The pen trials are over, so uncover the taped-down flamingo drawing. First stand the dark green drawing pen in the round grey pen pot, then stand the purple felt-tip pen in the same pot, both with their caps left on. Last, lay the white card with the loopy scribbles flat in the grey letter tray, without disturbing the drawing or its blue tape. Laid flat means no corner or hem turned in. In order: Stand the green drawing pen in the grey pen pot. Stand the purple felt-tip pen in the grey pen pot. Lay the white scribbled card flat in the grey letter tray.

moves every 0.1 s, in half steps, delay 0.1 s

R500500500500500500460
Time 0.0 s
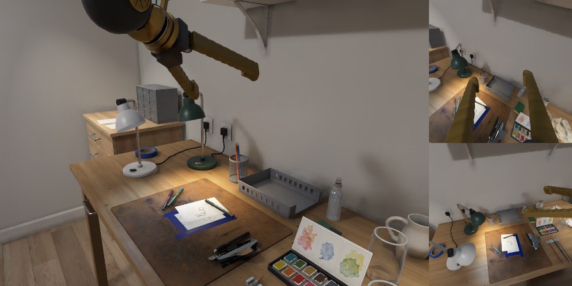C517 R506515421550544575586467462140

R502508502496498500460
R504522506488496499460
R505538510478494499500
R507552512470492500500
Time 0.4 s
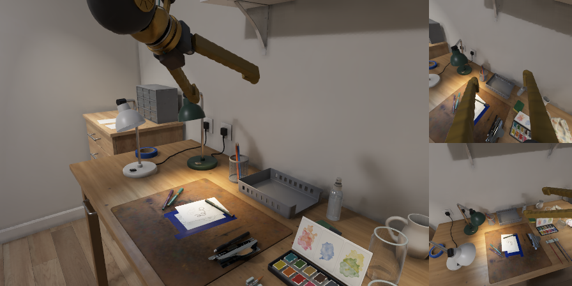C517 R507520423548549572587463467138

R509562517466488502460
R509566517466484502460
R511568517468482504460
R509566517469480508460
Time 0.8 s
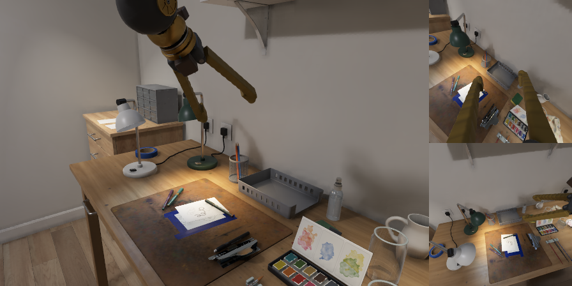C517 R509534426541567562590458487104

R509566517471478510460
R509568517473476510460
R509570519475474512460
R509570519477472515460
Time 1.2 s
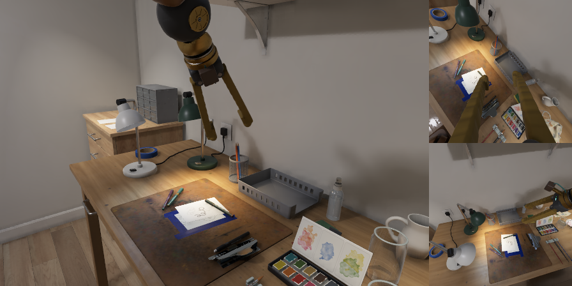C517 R511549430524581553593465511068

R509570519481472517460
R509570519485470519461
R509568519489468521500
R507568518495468522500
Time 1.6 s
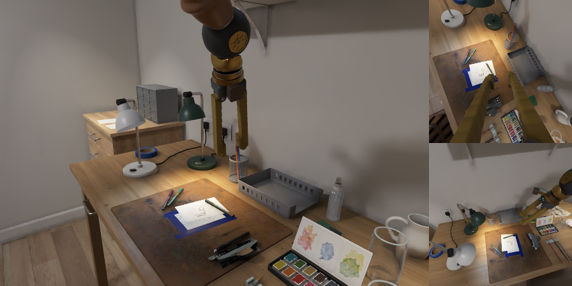C517 R513563434505588546592478533037

R509566517499470522500
R509566517503470522500
R507568518506470524500
R507574520508472525500
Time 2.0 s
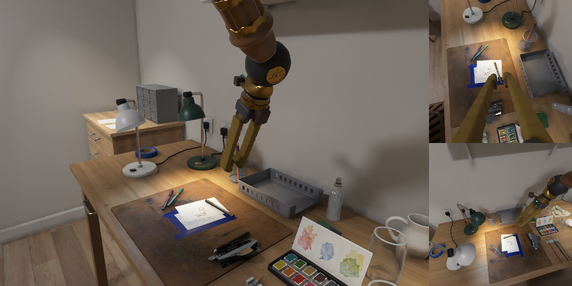C517 R514579438476587544583494556020

R503582520511476521500
R499592520511482517500
R493594518509490513500
R491586513506496506500
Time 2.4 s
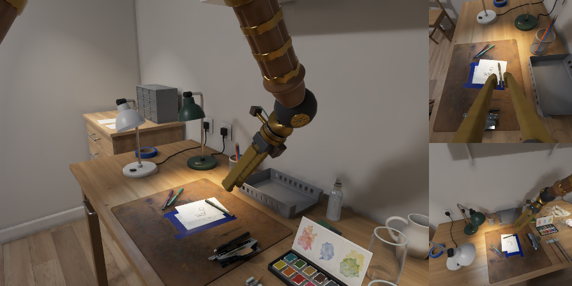C517 R514599442459579545574501567020

R493568510
R494552508
R496536506
R498524502
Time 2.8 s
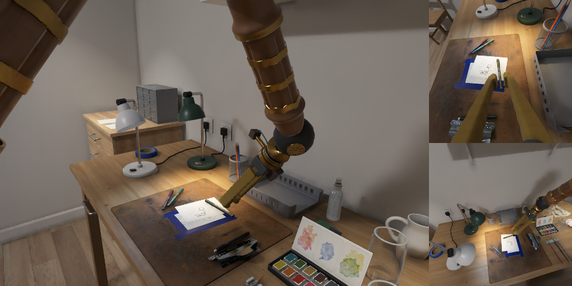C517 R513611444458579546574500567020

R498510502
hold
hold
hold
hold
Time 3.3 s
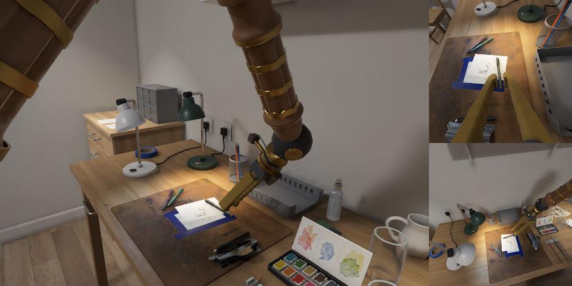C517 R513612444459579546574500567020

R500500500500500500497
R498502500
R498506500
R496506502
R496506502500498500497
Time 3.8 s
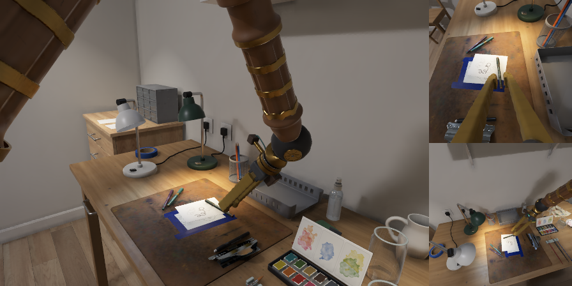C517 R512614445459579546574500567017

R496506500
R498506500
R498508502
R500510500
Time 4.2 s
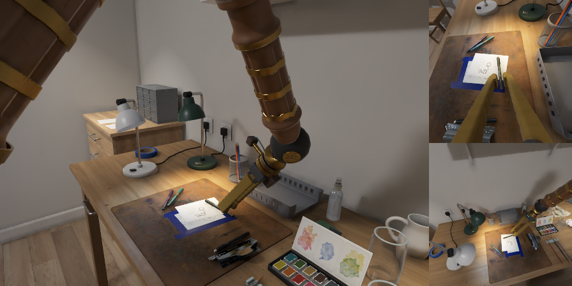C517 R511615445458579545574500568017

R500510500
R500510500
R500510500
R500510500
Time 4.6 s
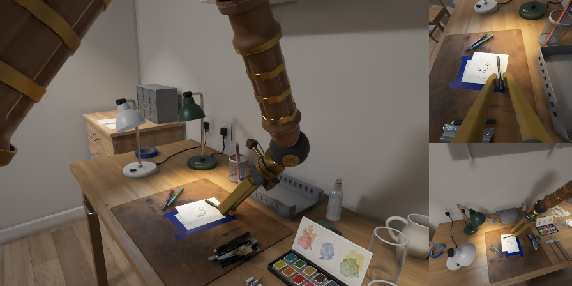C517 R511617445458579545574500568017

R500508500
R500508500
R500508500
R500500500
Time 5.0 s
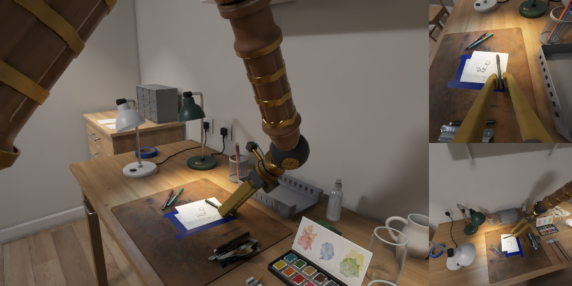C517 R511619445458579545574501568017

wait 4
R500500500
hold
hold
R500502500500500500490
hold
hold
hold
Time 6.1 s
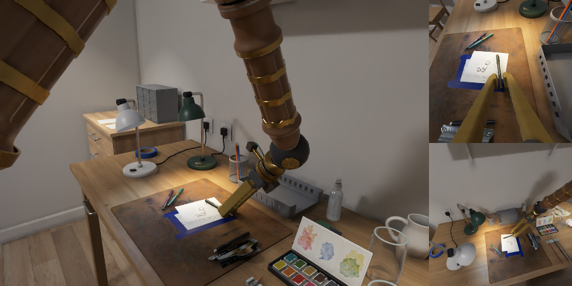C517 R511619445458579545574501568017

R500502500
hold
hold
hold
R502482502502500498500
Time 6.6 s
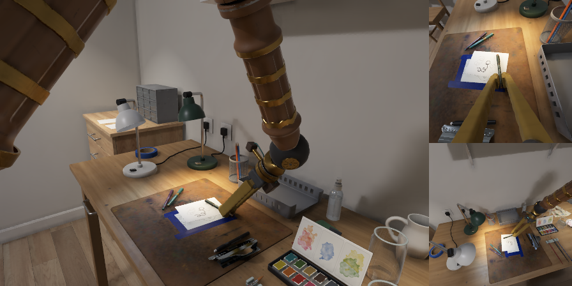C517 R511619445458579545574501568007

R502464504502498496500
R503458510506494492500
R505464516511488489500
R508470525513484483500
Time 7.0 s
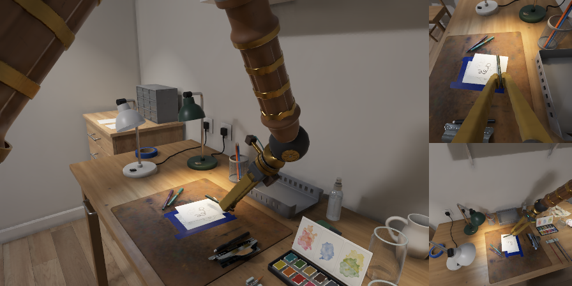C517 R512612446460579546571496570007

R510474529515480477500
R510474531518478475500
R510474533520478475500
R510474535518478475500
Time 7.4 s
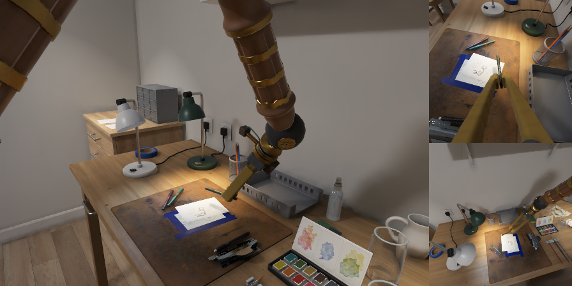C517 R514606453465579550557476578007

R510474535518476475500
R512474535518476475500
R512474533516478473500
R512474533516478473500
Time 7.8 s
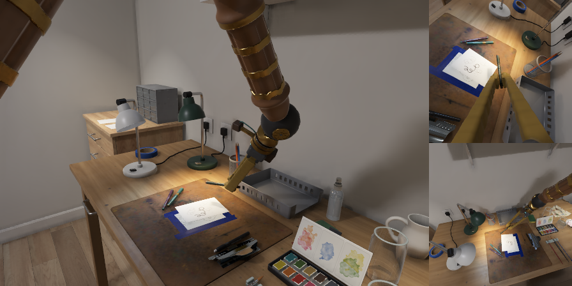C517 R516601460471579554536457583007

R510474535516478473500
R510474535514478473500
R510474535514478473500
R512474535514478473500
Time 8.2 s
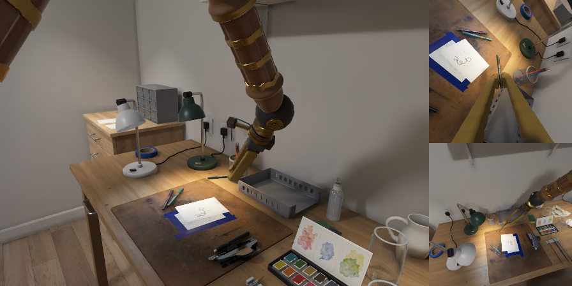C517 R518595468477578558511443581007

R512472535514478471500
R510472535512478471500
R512474535512478471500
R512474535512478473500
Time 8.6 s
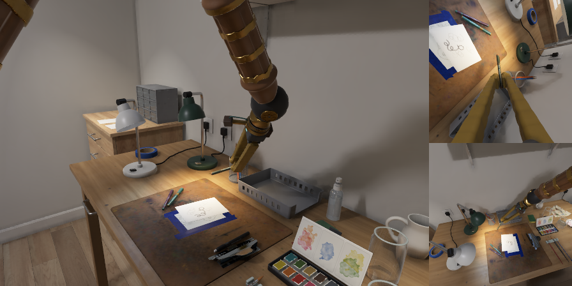C517 R521590476483577562485436575007

R512474533512478471500
R510472535510478471500
R510472535510480471500
R512474535510480471500
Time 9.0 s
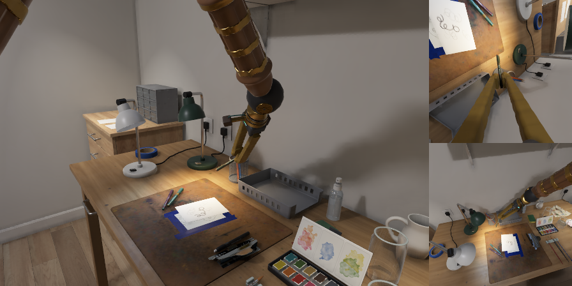C517 R523584483489575565459437566007

R512474535510478469500
R512472537508478468500
R512470537508480468500
R512472535508480468500
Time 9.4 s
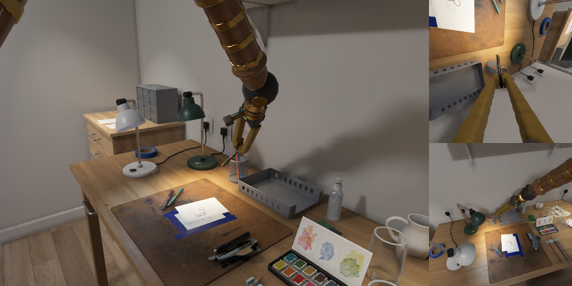C517 R525579490494573568438444554007

R510474535506480468500
R510472537506480468500
R512470537506480468500
R514472535506480468500
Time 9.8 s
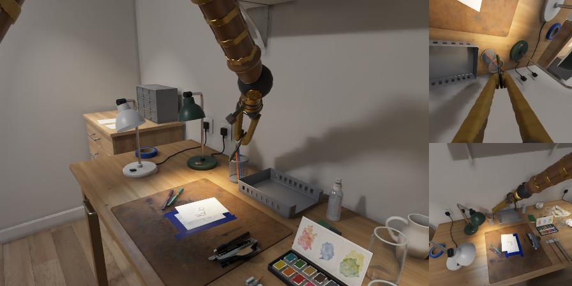C517 R528572499501570571416461539007

R512472537506480468500
R510472537504482468500
R510472535504484468500
R510476531504484472500
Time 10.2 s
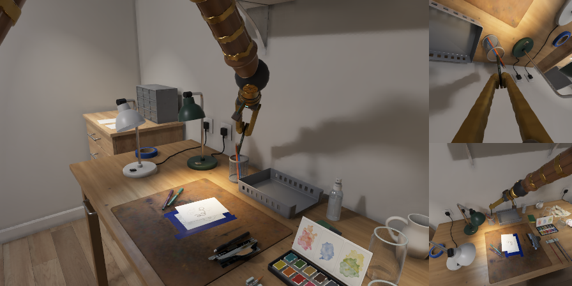C517 R530567506505567574406479526007

R510478527502486476500
R507482520501490480500
R503486514501494486500
R501492508503496492500
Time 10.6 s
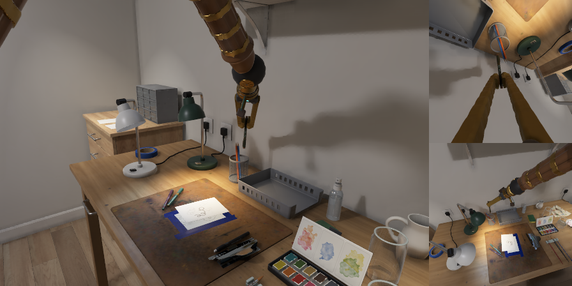C517 R532563512510565575401498515007

hold
hold
R500500500
R500504500
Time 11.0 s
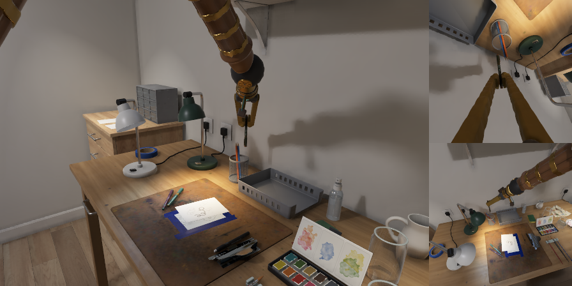C517 R532562513511564576401500514007

R500522498
R500546496
R498568494500498502500
R498578494
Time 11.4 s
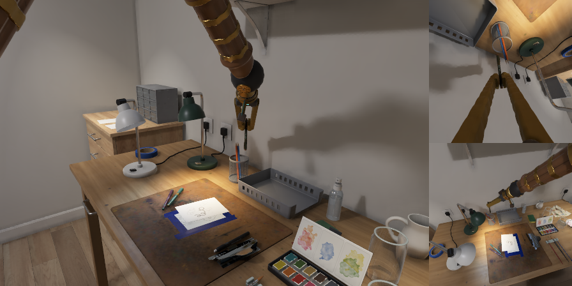C517 R532569512510564576401500514007

R500582494
R501578492
R500566494
R498552496500502498500
